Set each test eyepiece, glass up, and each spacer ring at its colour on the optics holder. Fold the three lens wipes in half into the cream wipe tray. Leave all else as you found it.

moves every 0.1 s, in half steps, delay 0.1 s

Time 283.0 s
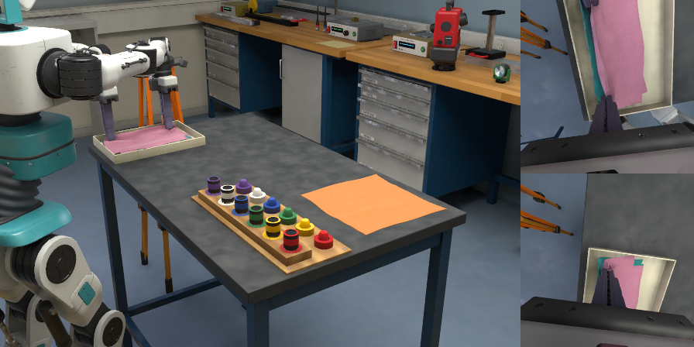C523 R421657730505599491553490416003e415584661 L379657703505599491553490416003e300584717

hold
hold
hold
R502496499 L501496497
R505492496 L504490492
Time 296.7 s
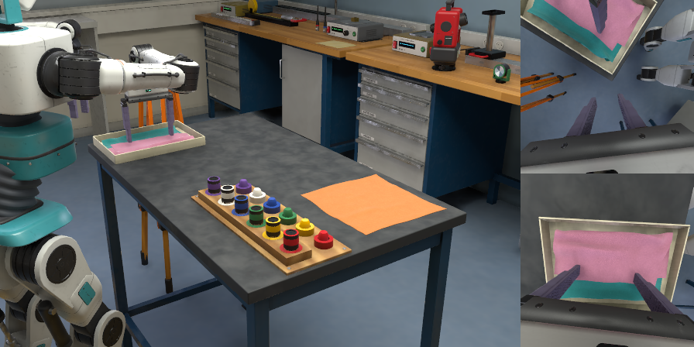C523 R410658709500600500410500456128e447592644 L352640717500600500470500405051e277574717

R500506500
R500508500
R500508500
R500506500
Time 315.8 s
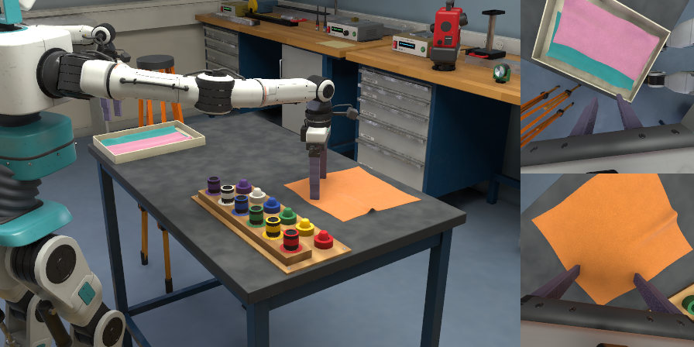C523 R536662616501600499478500403128e474585573 L378644719500600499459499409044e304577717

R476506537
R476506537
R476506537
R477506539
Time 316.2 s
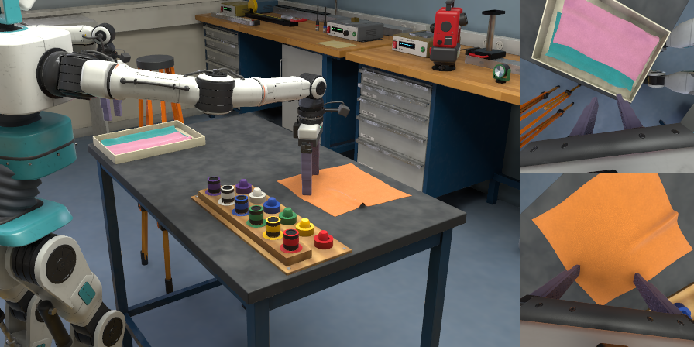C523 R532662622501600500478500402128e475586574 L378644719500600499459499409044e304577717

R477506539
R474506538
R474506538
R476506537
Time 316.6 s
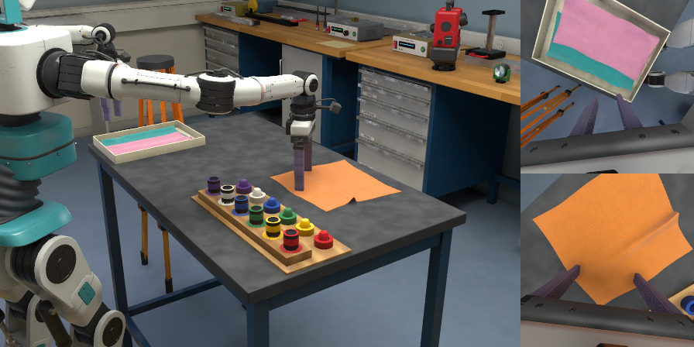C523 R527662629501600500478500402128e475586576 L378644719500600499459499409044e304577717

R476506537
R477506539
R477506539
R474506538
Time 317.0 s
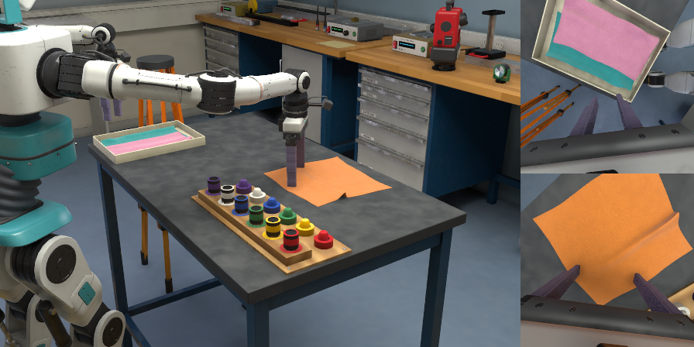C523 R522662637501600500478500402128e475587579 L378644719500600499459499409044e304577717

R474506538
R474506538
R476506537
R476506537
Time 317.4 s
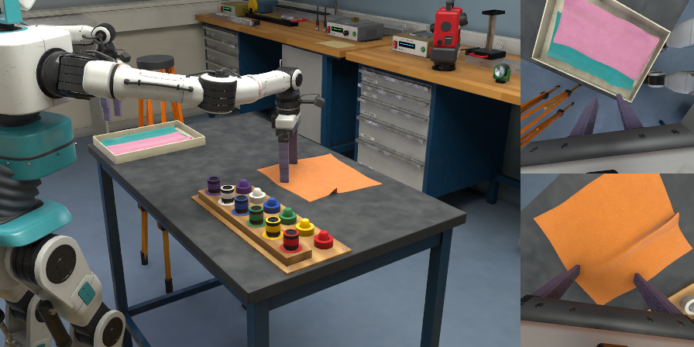C523 R517662644501600500478500402128e475588583 L378644719500600499459499409044e304577717

R476506537
R474506538
R474506538
R476506537
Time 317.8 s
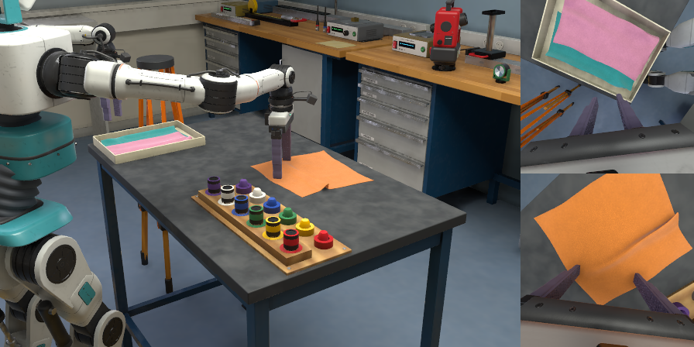C523 R513662651501600500478500402128e475589587 L378644719500600499459499409044e304577717

R476506537
R476506537
R474506538
R474506538
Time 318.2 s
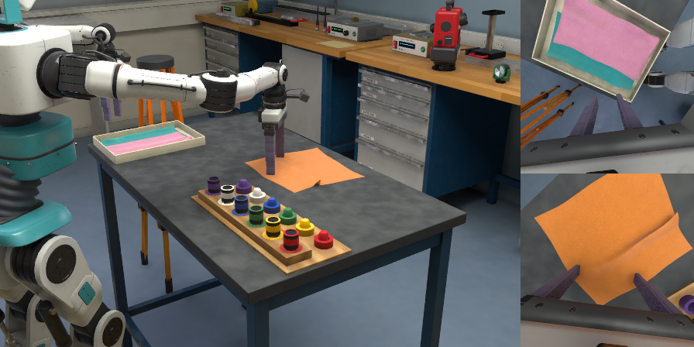C523 R508662658501600500478500402128e475589592 L378644719500600499459499409044e304577717

R474506538
R474506538
R474506538
R474506536
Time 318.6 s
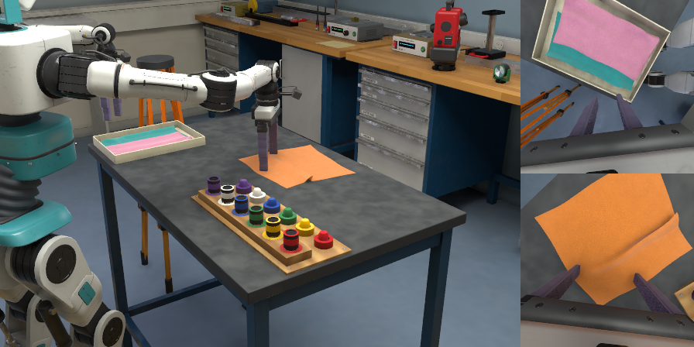C523 R503662665501600500478500402128e474590597 L378644719500600499459499409044e304577717

R474508536
R474508538
R472506538
R472506536
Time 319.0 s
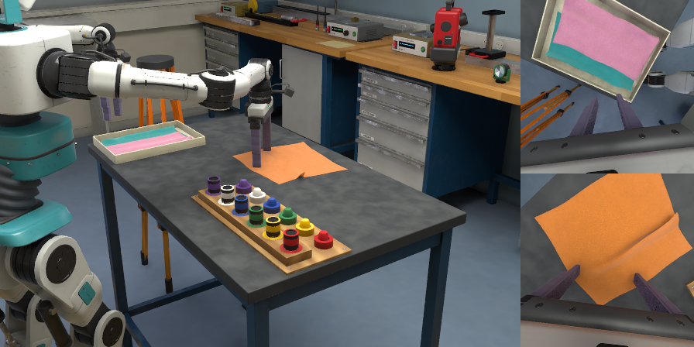C523 R498662672501600500478500402128e473591603 L378644719500600500459500409044e304577717

R473506534
R476506529
R485506518
R494506508
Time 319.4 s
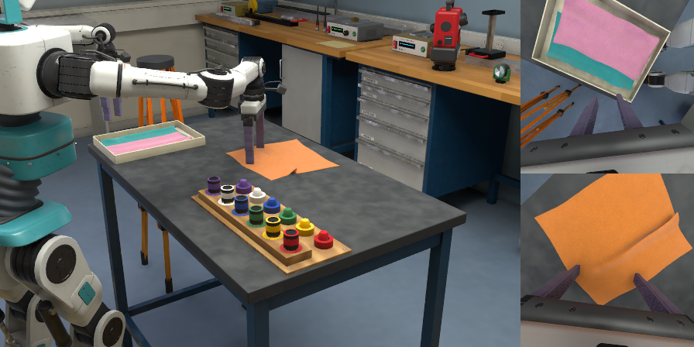C523 R494662678501600500478500402128e472591606 L378644719500600499459499409044e304577717

hold
hold
R496506506501500502500
R493506511
R488506516501500504500
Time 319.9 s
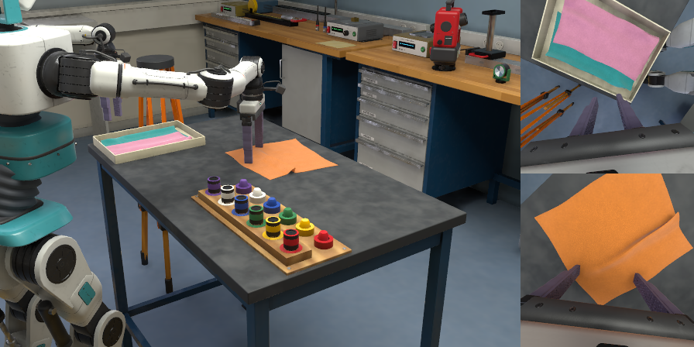C523 R493662679501600500478500403128e471591607 L379644719500600499459499409044e304577717

R480506523
R476506529
R473504528
R470506524
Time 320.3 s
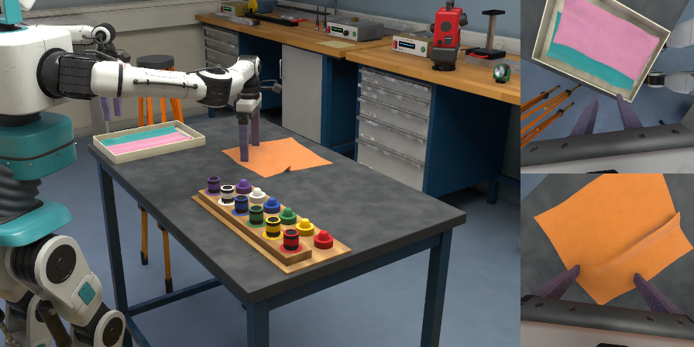C523 R489662684500600500478500403128e470592611 L378644719500600499459499409044e304577717

R471506520
R469506516
R463506510
R461506502
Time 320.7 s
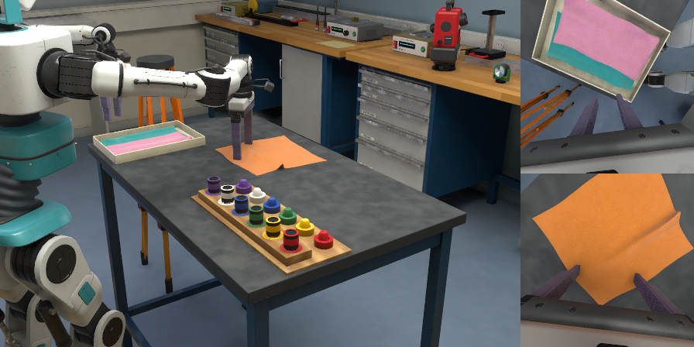C523 R483662687500600500478500403128e469592613 L379644719500600499459499409044e304577717

R461506496
R461506489
R463506484
R467508481
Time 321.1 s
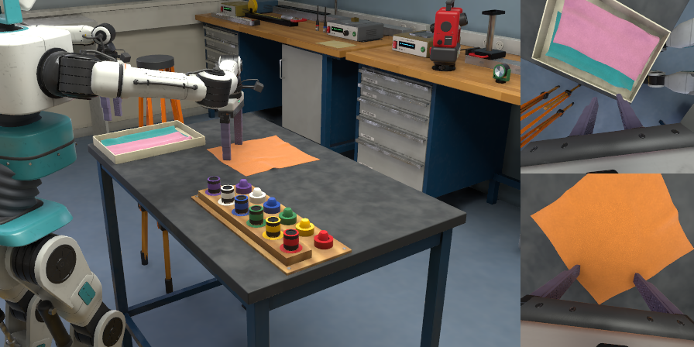C523 R475662685500600500478500402128e470593610 L378644719500600499459499409044e304577717

R469508481
R468508479
R467508477
R465508477
